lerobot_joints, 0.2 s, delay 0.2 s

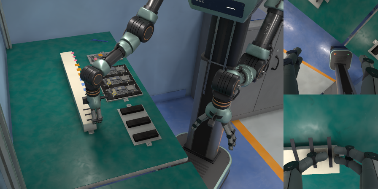R joints 33 7 45 6 -77 -59, 569 -302 41, 0 0 -100, 58 81 0, 11, tips 0 -15 129, 12 14 130, -12 14 130. L joints 21 -4 93 -4 -114 90, 514 216 202, 0 0 -100, 0 -100 0, 126, tips 0 75 145, 12 -74 147, -12 -74 147. Torso joints 904. Base. Camera 1338 431 1004, -67 -42 -61, -56 83 4
{"right_j1.pos": 32.5, "right_j2.pos": 6.6, "right_j3.pos": 44.6, "right_j4.pos": 5.9, "right_j5.pos": -77.3, "right_j6.pos": -59.3, "right_grip.pos": 9, "right_thumb_x.pos": 0.0, "right_thumb_y.pos": -14.7, "right_thumb_z.pos": 129.2, "right_index_x.pos": 11.5, "right_index_y.pos": 13.9, "right_index_z.pos": 130.4, "right_middle_x.pos": -11.5, "right_middle_y.pos": 13.8, "right_middle_z.pos": 130.1, "left_j1.pos": 20.5, "left_j2.pos": -3.7, "left_j3.pos": 93.2, "left_j4.pos": -3.8, "left_j5.pos": -113.7, "left_j6.pos": 89.8, "left_grip.pos": 100, "left_thumb_x.pos": 0.0, "left_thumb_y.pos": 75.1, "left_thumb_z.pos": 145.4, "left_index_x.pos": 11.5, "left_index_y.pos": -74.1, "left_index_z.pos": 146.5, "left_middle_x.pos": -11.5, "left_middle_y.pos": -74.1, "left_middle_z.pos": 146.5, "t1.pos": 904.2, "forward.pos": 0.0, "left.pos": 0.0, "turn_left.pos": 0.0}

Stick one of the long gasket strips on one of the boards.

{"right_j1.pos": 32.7, "right_j2.pos": 6.6, "right_j3.pos": 43.9, "right_j4.pos": 5.9, "right_j5.pos": -76.8, "right_j6.pos": -59.4, "right_grip.pos": 2, "right_thumb_x.pos": 0.0, "right_thumb_y.pos": -9.7, "right_thumb_z.pos": 129.2, "right_index_x.pos": 11.5, "right_index_y.pos": 8.8, "right_index_z.pos": 130.3, "right_middle_x.pos": -11.5, "right_middle_y.pos": 9.8, "right_middle_z.pos": 130.1, "left_j1.pos": 20.6, "left_j2.pos": -3.7, "left_j3.pos": 93.0, "left_j4.pos": -3.8, "left_j5.pos": -113.7, "left_j6.pos": 89.8, "left_grip.pos": 100, "left_thumb_x.pos": 0.0, "left_thumb_y.pos": 75.2, "left_thumb_z.pos": 145.4, "left_index_x.pos": 11.5, "left_index_y.pos": -74.1, "left_index_z.pos": 146.5, "left_middle_x.pos": -11.5, "left_middle_y.pos": -74.1, "left_middle_z.pos": 146.5, "t1.pos": 904.1, "forward.pos": 0.0, "left.pos": 0.0, "turn_left.pos": 0.0}
